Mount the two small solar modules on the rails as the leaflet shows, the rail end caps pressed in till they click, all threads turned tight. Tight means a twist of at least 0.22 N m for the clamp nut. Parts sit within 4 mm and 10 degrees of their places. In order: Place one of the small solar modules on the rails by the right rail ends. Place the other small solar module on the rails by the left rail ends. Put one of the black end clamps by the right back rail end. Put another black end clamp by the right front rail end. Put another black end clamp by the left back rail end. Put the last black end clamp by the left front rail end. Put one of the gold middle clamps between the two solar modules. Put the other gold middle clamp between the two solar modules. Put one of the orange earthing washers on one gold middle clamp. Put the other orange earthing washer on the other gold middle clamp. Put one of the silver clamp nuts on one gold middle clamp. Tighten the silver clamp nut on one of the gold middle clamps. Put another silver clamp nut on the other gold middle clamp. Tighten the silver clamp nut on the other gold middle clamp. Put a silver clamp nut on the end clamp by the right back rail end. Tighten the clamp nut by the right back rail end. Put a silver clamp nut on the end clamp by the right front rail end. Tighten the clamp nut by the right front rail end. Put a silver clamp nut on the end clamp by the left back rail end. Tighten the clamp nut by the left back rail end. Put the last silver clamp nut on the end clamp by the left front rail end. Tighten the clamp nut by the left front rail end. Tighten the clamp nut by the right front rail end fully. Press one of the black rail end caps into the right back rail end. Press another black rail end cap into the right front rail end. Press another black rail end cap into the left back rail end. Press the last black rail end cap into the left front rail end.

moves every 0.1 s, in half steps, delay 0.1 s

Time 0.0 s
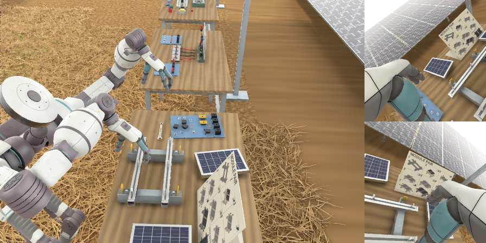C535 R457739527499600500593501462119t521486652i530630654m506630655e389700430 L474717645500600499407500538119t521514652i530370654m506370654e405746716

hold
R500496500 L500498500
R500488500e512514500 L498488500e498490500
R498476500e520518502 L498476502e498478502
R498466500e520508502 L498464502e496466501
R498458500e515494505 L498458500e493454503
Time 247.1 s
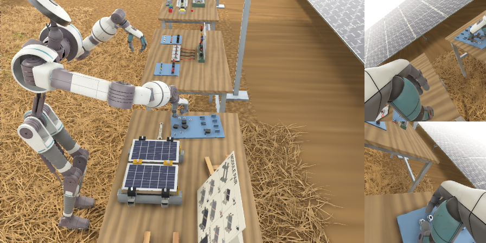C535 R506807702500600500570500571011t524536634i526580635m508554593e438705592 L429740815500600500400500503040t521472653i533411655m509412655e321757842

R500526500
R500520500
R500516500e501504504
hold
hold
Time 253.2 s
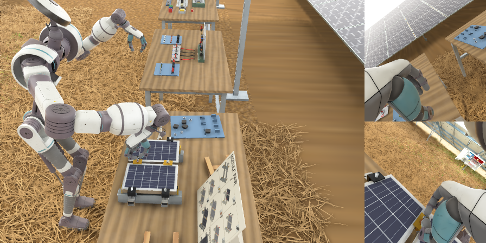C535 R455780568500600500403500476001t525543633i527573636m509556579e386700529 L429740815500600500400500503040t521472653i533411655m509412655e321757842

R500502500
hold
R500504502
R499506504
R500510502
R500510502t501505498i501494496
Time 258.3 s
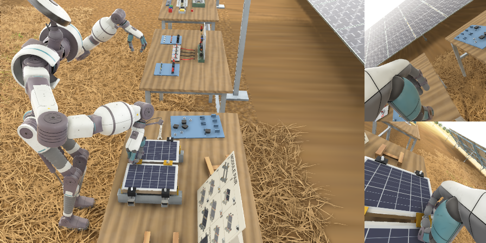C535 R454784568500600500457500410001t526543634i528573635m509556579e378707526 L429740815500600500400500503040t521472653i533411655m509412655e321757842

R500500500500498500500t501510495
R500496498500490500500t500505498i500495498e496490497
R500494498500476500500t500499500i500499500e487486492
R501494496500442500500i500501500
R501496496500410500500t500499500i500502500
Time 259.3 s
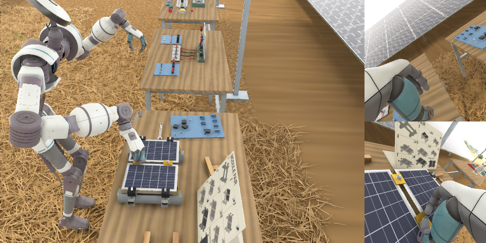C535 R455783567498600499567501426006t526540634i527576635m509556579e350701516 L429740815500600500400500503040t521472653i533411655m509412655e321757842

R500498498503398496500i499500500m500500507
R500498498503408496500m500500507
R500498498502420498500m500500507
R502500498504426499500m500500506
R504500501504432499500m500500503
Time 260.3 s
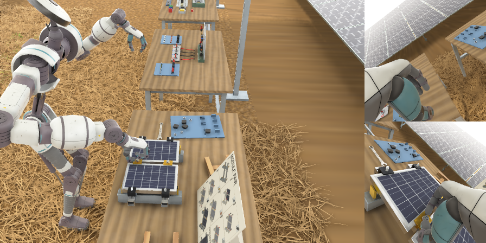C535 R455783567500600499589501545006t525539634i526576635m509555592e331699513 L429740815500600500400500503040t521472653i533411655m509412655e321757842

R504500501502440500500
R502500502502438500500
R502500502502430502500e554500504
R502500502502424502500
R504496503500410502500
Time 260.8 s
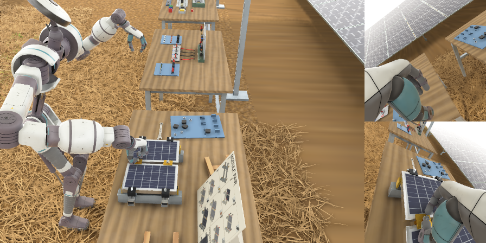C535 R456784567500600499552500585005t524540633i526576635m509555592e339700514 L429740815500600500400500503040t521472653i533411655m509412655e321757842

R501500504500400502500
R499502504499394504500
R499500504499390504500
R499500504497388504500e611504538
R500504502497388504500
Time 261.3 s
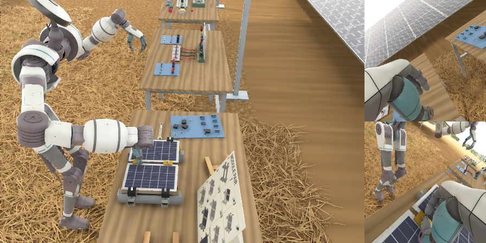C535 R455783568501600501453500588005t524540633i526576635m509555592e368703521 L430740815500600500400500503040t521472653i533411655m509412655e321757842

R500502502495404503500t500503500i500497500
R498506502495432503500t500504500i500495500e555500524
Rt500504500
R498500498498508502500t500499500i501495500
R498500498498546502500t500501499i500498499
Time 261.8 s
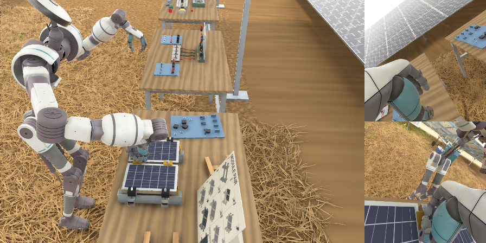C535 R456784568501600500417500555001t524542633i527573636m509555592e379702525 L430740815500600500400500503040t521472653i533411655m509412655e321757842

R500502498500580502500t501503498i501497498m500500498
R503502496500602500500i500499498m500500497e423496468
R501502496502610500500t501504499i501498499m500500496
R499500496502612498500i500497499
R499500496502610498500
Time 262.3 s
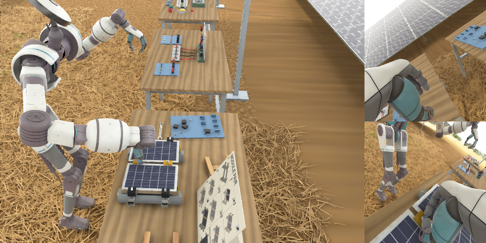C535 R456784568499600499490501599000t524543632i527572635m509555588e359702518 L429740815500600500400500503040t521472653i533411655m509412655e321757842

R497500495501604496500
R496502497503596496500m500500499
R496502497503588496500t501504499
R496502497502578498500
R496502499500568498500t501505499i501495498m500500498
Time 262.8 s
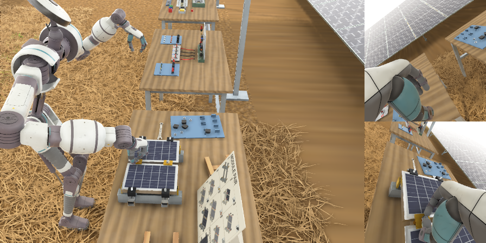C535 R456783567499600500567501575000t524544632i527572635m509555587e338700514 L429740815500600500400500503040t521472653i533411655m509412655e321757842

R498504500500562498500
R498504500500560498500t501505498i501493497m500500498
R496504499500560498500
R496504499500560498500t501506497i501492496m500500498
R498504500500560498500
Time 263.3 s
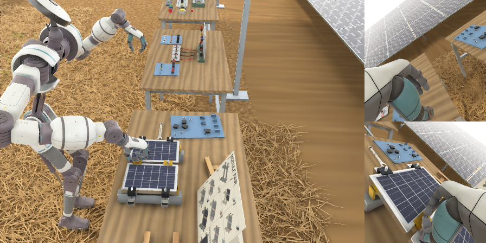C535 R456784567499600500596501529000t524544632i527572636m509555585e331699513 L429740815500600500400500503040t521472653i533411655m509412655e321757842

R498504502500562500500t502507497i502491495m500500498
R498504502500566500500
R498502502498568498500t501509497i502490495m500500498
R498502502498574498500
R498502502500584500500e562506505
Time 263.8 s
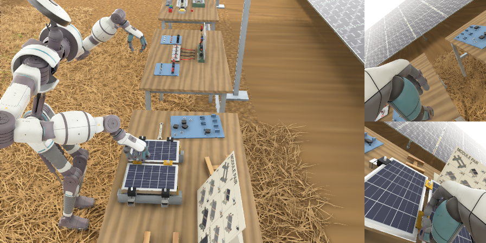C535 R455784567500600501597500478000t525544632i527572636m509555582e332700513 L429740815500600500400500503040t521472653i533411655m509412655e321757842

R500504502500594500500t501510496i502488494m500500498
R500504502498602500500
R500504502498608502500t502512495i503487493m500501498e620512524
R500504502500610502500
R502506502498610502500
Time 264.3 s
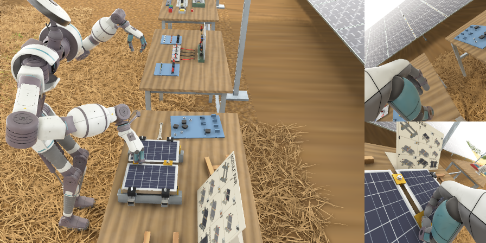C535 R454783567501600502545501411000t525544633i528571636m509556580e353702516 L429740815500600500400500503040t521472653i533411655m509412655e321757842

R502506502498610502500e611514540
R504506503499604504500
R504506501499578504500
R504506501497550504500
R502506498498526502500
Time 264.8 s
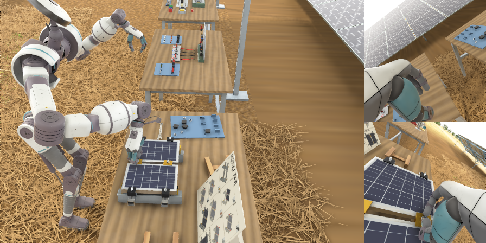C535 R454783568501600501464501407000t525544633i529571636m509556579e376706524 L429740815500600500400500503040t521472653i533411655m509412655e321757842

hold
hold
R503502496500490502500t501508497i500491495
R503500496500474502500t500502499i500497499
R503500496500442500500t500499500i501500500e463486481
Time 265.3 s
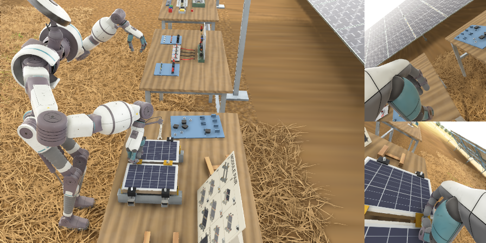C535 R454783568500600500465500406000t524544633i528571636m509556579e377706525 L429740815500600500400500503040t521472653i533411655m509412655e321757842

R503500496500412498500i501501500
R501500496500394498500t500499500i500502500
R499500496500390498500t500499500e393482462
R499500496500388498500t500496500i500504500
R500500498500390498500t500496500
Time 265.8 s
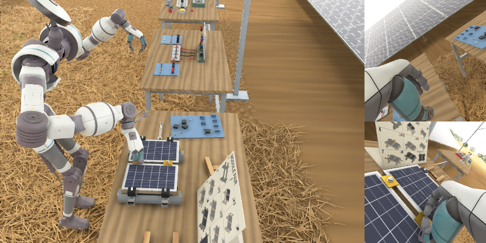C535 R455783567499600500543501410003t524542633i529573636m509556579e362703519 L429740815500600500400500503040t521472653i533411655m509412655e321757842

R500500498500392498500t500497500i499504500m500499504
R502498498502398498500t500501500i498502499m500500507
R502498500503408496500t500501500m500500507
R502498498503420496500m500500507
R500500498502426498500m500499506
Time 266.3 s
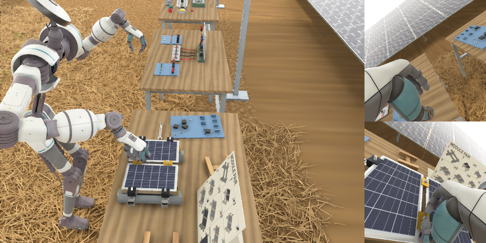C535 R455783567499600499597501477007t524540633i527577635m509555586e336700514 L429740815500600500400500503040t521472653i533411655m509412655e321757842

R502500500504432499500m500499505
R502500500504438499500
R504500499502440498500
R502500498502440500500
R502500500502440500500
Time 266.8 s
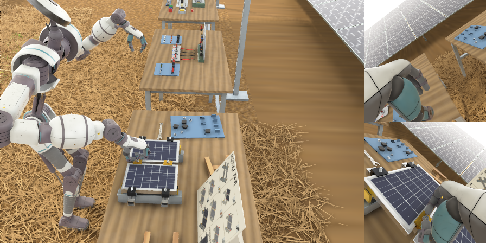C535 R455783567500600499591501540006t524540633i527577635m509554592e331699513 L429740815500600500400500503040t521472653i533411655m509412655e321757842

R502500502502440500500
R504500503502442500500
R504500503502438502500
R502500502500430502500e556500504
R502498502500424502500
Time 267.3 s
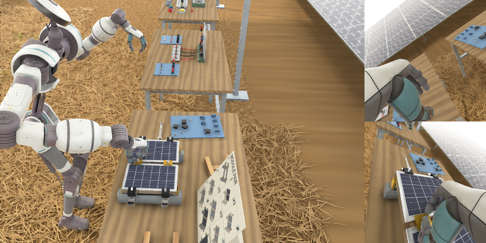C535 R456783567500600500562500579006t524540633i527577635m509554592e337700514 L429740815500600500400500503040t521472653i533411655m509412655e321757842

R502496502500410500500
R502498502500398502500
R502502502499392504500
R501502504499390504500e612508532
R499504504497390504500
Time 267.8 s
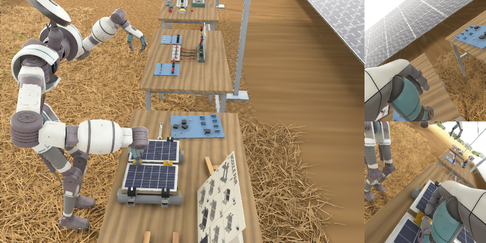C535 R456783568502600501471500596006t524540633i527577635m509554592e363702519 L430740815500600500400500503040t521472653i533411655m509412655e321757842

R497502504495390503500
R498502502495404503500t500503500i500497500e581500535
R498502502497432504500t500505500i500495500
hold
R498502498497508504500t500499500i501495500
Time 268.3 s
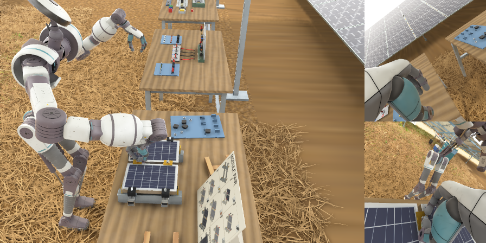C535 R456784568501600501417500555001t524543633i527573635m509554592e379702525 L430740815500600500400500503040t521472653i533411655m509412655e321757842

R500502498498546502500i501495500
R500504498498580500500t500499500i499500500
R501502496500602500500t500503498i500498498m500500499e423494468
R501502496502610500500m500500497
R501500496502610498500t501505499i501497499m500500496
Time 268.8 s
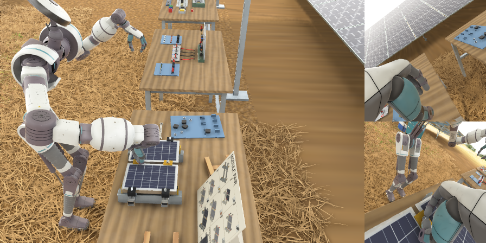C535 R456784568499600499471501596000t524542632i527571635m509554591e365702520 L429740815500600500400500503040t521472653i533411655m509412655e320757842

R499502496500610498500i501496499m500500496
R499500496500606498500m500500497
R496502497503596496500t501505499i500495498m500500498
R496502497503586496500t501505498i500494497m500500498
R496502497503576496500
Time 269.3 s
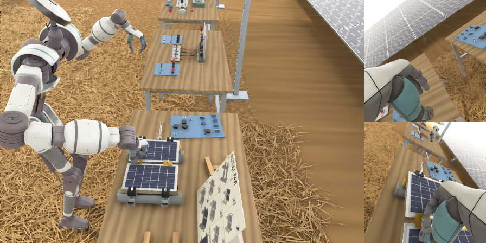C535 R456784567499600499550501587000t524543633i527572636m509554587e345701515 L429740815500600500400500503040t521472653i533411655m509412655e320757842

R498504498500568498500t501506497i501492496m500500498
R498504500500564498500
R496502499500562498500t502507498i502491496m500500498
R496502499500560498500
R496504499500560498500t502508497i502490495m500500498
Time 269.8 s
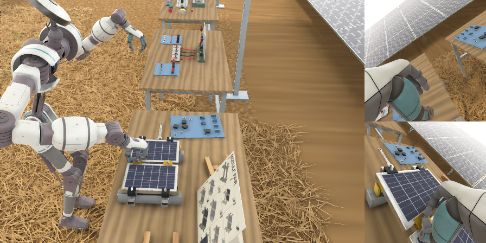C535 R456784567499600500592501539000t524543633i527572636m509555584e331699513 L429740815500600500400500503040t521472653i533411655m509412655e320757842

R496504501500560498500
R496504501500562500500t501509496i502489494m500501498
R498504502500564500500
R498502502500568498500
R498502502498574498500t501511495i502488493m500500499
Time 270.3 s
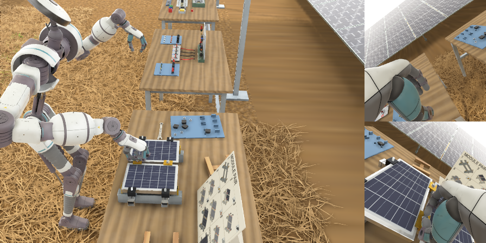C535 R455784567499600501599501484000t525544633i528572636m509555581e333699513 L429740815500600500400500503040t521472653i533411655m509412655e320757842

R498504502498584500500e560508503
R498504502500592500500i502487492m500500498
R500502502500606500500
R499504504498612502500e626508525
R499504504498610502500
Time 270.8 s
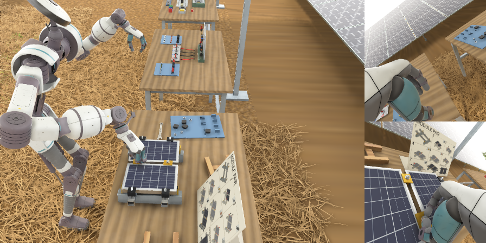C535 R454784567501600502553501415000t525544633i527571636m509555579e353702516 L429740815500600500400500503040t521472653i533411655m509412655e321757842

R502504502498610502500
R502504502500610502500
R502504502500604502500e593516539
R504504501497580504500
R504504501497550504500
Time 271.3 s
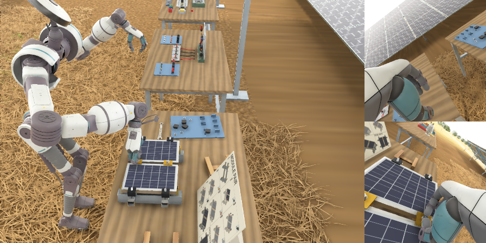C535 R454784568501600501467501406000t524544633i527571636m509555579e377705524 L429740815500600500400500503040t521472653i533411655m509412655e321757842

R502504498498524502500
hold
R502504498500502500500
hold
R502502498500498500500t501508497i502491495
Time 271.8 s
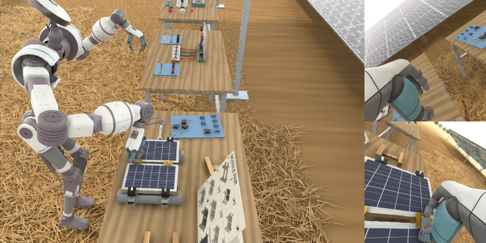C535 R454784568500600500457500410000t524544632i527571636m509555579e379706526 L429740815500600500400500503040t521472653i533411655m509412655e321757842

R502500498500490500500t500502499i500497499
R503498496500474500500t500499500i500501500
R503500496500440500500
R501500496500408500500t500499500i500502500e432482469
R498500498498392498500t500498500
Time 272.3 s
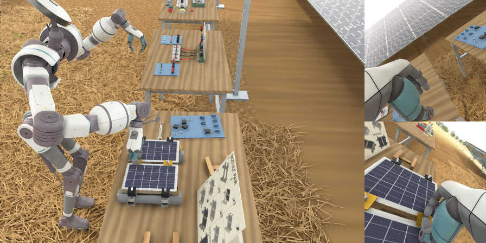C535 R455784567499600501496501400002t524542633i527573636m509555579e371704522 L430740815500600500400500503040t521472653i533411655m509412655e321757842

R498498498498390498500t500497500i499503500
R498500498500388498500t500497500
R501498496502390498500i500503500m500499505
R500498498502394498500t500500501m500498509
R502498498503398496500m500498509
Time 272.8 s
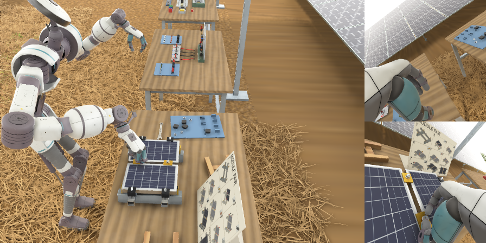C535 R455784567498600499581501441006t524539633i527576636m509554584e344701514 L429740815500600500400500503040t521472653i533411655m509412655e321758842

R502498500503408496500m500500507
R502498498503420496500m500501505
R502500498502428498500
R502500498502432498500
R502500500504436499500
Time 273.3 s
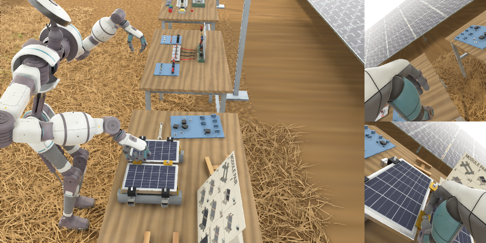C535 R455784567499600499599501510006t524540634i527577636m509554592e331699513 L429740815500600500400500503040t521472653i533411655m509412655e321757842

R502500500504440501500
R502500500502442500500
R504498501502442500500
R504498501502440500500
R502500502502440500500
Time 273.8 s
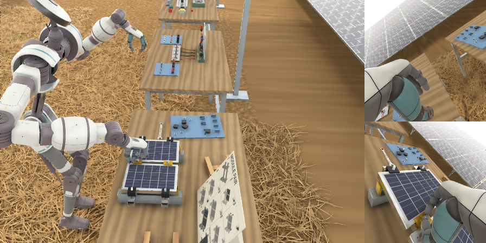C535 R456783567500600499580501560006t524540634i527577636m509554592e334700513 L429740815500600500400500503040t521472653i533411655m509412655e321757842

R502500502502438500500e542502502
R502500502502430502500
R504498503500422502500
R501502504500412502500
R502500502500400502500e596504519
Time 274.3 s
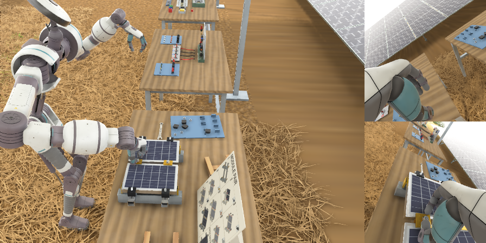C535 R456784567501600499527500596006t524540634i527577636m509554592e348701515 L429740815500600500400500503040t521472653i533411655m509412655e321757842

R499500504500392502500
R501498504497390504500
R499502504497390504500e607504538
R500504502497390504500i500499500
R498504502497408504500t500504500i500496500
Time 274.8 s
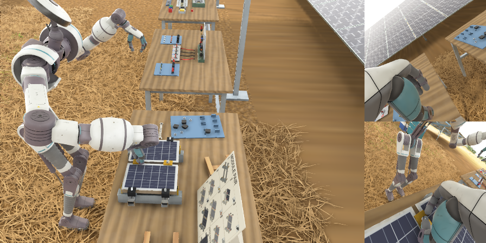C535 R456784568502600501435500576005t524540634i527577636m509554592e373702523 L430739815500600500400500503040t521472653i533411655m509412655e321757842

R498504502495434503500t500505500i500494500e553498524
R498500500495474503500t500505500i501494500
R498498500498510502500t500499499i501497499
R498500498498550502500t500504497i501495497m500500499
R500502498498582500500t501509495i501492495m500500496
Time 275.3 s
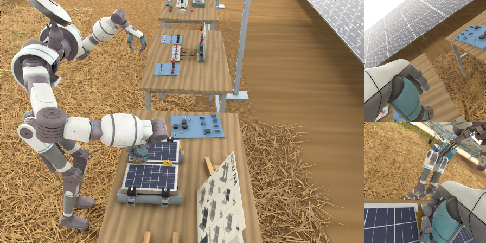C535 R456784568500600500426500567000t524542633i527571635m509554592e376702524 L430740815500600500400500503040t521472653i533411655m509412655e321757842

R501502496500602500500t502512494i502490494e421496467
R501500496502610500500t502511495i502491495m500500496
R501500496502610498500t502512495i502489495m500500496
R499500496502610498500t502513495m500500496
R497500495502604498500i502489494m500500496
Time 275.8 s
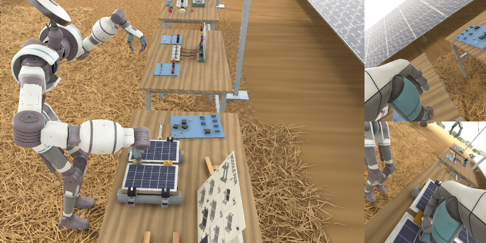C535 R456784568499600499501501600000t524543633i527571635m509554586e359702518 L429740815500600500400500503040t521472653i533411655m509412655e320757842

R496502497502594498500
R496502497501586496500m500500496
R496502497500576498500
R496502499500566498500
R496504499500562498500i501488493m500501498
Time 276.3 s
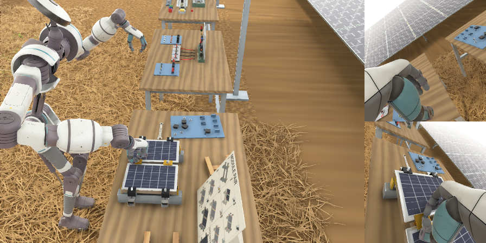C535 R456784567499600499575501566000t524544633i528571636m509554580e336700513 L429740815500600500400500503040t521472653i533411655m509412655e321757842

R496504499500562498500
R496502499500560498500
R498502500500560498500
R498502500500560498500
R498502500500562500500
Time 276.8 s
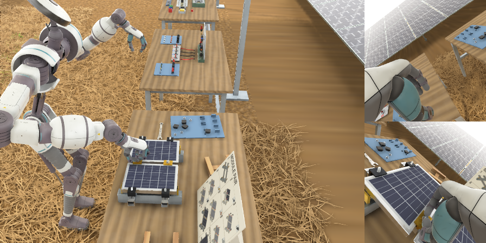C535 R455784567499600500598501518000t523544633i527572636m509555579e330699513 L429740815500600500400500503040t521472653i533411655m509412655e321757842

R498502500500564500500
R498502500498568498500
R498502500498574498500
R498502500500586500500e564508505
R498502502500594500500
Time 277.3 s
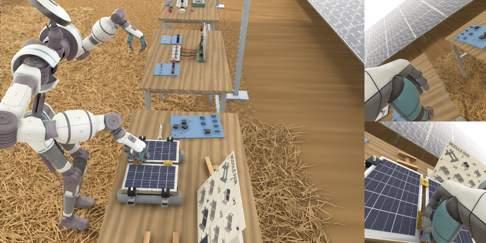C535 R455784567500600501589501455000t524544633i527572636m509555579e338701514 L429740815500600500400500503040t521472653i533411655m509412655e321757842

R500502502498604500500e609506518
R500504502498608502500
R500504502498610502500
R500504502498610502500e619512538
R500504502498610502500
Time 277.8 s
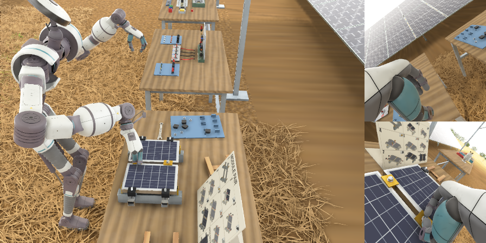C535 R454784567501600502525501403000t524544633i527572636m509555579e360703518 L429740815500600500400500503040t521472653i533411655m509412655e321757842

R502504502497602504500
R502504502499576504500
R502504500500548502500
Rt503511495
R500504498498508502500
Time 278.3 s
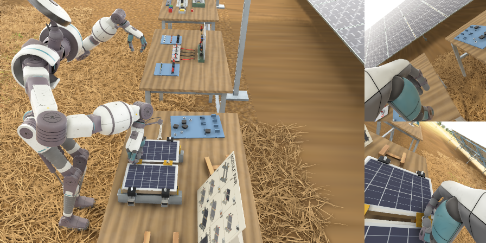C535 R454784568501600501458501409000t523544633i527572636m509555579e378706525 L429740815500600500400500503040t521472653i533411655m509412655e321757842

hold
hold
R502500498500490500500t502507497i502492496
R500498498500474500500t500502499i500498499e487488494
R501498496500442500500t500499500i500501500
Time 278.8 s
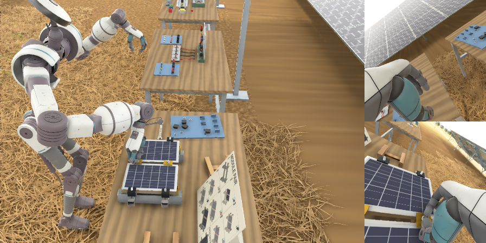C535 R454784568500600500462500408000t524544633i527571636m509555579e378707526 L429740815500600500400500503040t521472653i533411655m509412655e321757842

R503500494500410500500
R501500496500394500500t500499500i500501500
R499498496500390498500t500499500i500502500e391482460
R499500496500388498500t500496500i500504500
R500500498501388496500t500496500
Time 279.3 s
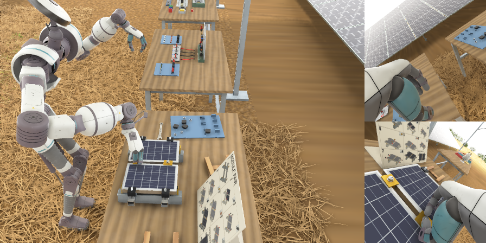C535 R455784567498600500552501414004t524541633i527574636m509555579e356702517 L429740815500600500400500503040t521472653i533411655m509412655e321758842

R502498498501392496500m500500501
R500496498503398496500t500501500i499501500m500499507
R500498500502408498500t500501500m500498509
R502500498502420498500m500499509
R504500499502428498500m500500507
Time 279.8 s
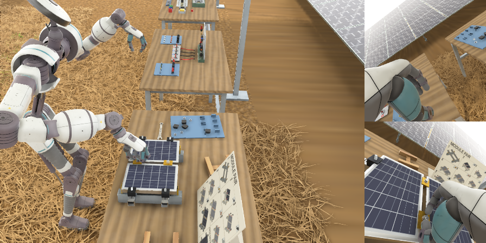C535 R455784567498600499597501478005t524540633i526577636m509554587e336700514 L429740815500600500400500503040t521472653i533411655m509412655e321757842

R502500498504432499500
R502500498504436499500
R502498500502440498500
R502498500502442498500m500500501
R502500500502440500500
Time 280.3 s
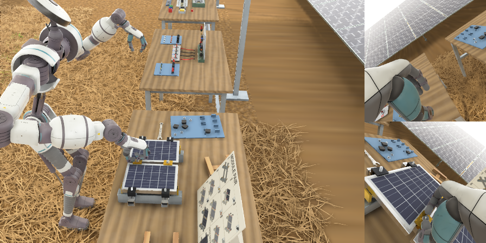C535 R455784567500600499592500540006t524540633i526577636m509554592e331699513 L429740815500600500400500503040t521472653i533411655m509412655e321757842

R502500500502440500500
R504500503502440502500
R504500503502438502500
R502500502502430500500e554498504
R502500502500424500500
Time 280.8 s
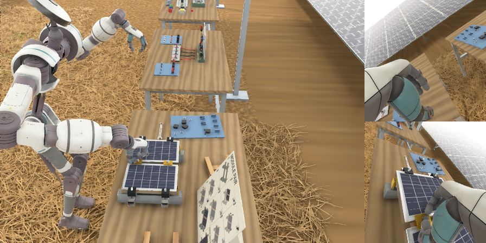C535 R456784567500600500562500579006t524540633i526577636m509554593e337700514 L429740815500600500400500503040t521472653i533411655m509412655e321757842

R502496502500410500500
R501498504500398502500
R499502504499392504500
R501502504497390504500
R500502502497390504500e611504538
